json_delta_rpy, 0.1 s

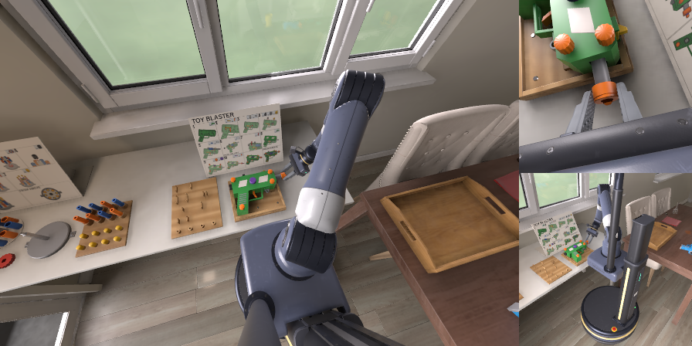R 415 -85 788, -2 64 -77, 100 3 0, 33. Base. Head -13 58. Camera 8 137 1519, 52 -12 -85, -23 -97 0

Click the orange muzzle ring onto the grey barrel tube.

{"arm": {"position": {"x": -0.1, "y": 0.9, "z": 0.4}, "rotation": {"roll": 1.1, "pitch": 0.0, "yaw": 0.0}, "grip": 0.21}}
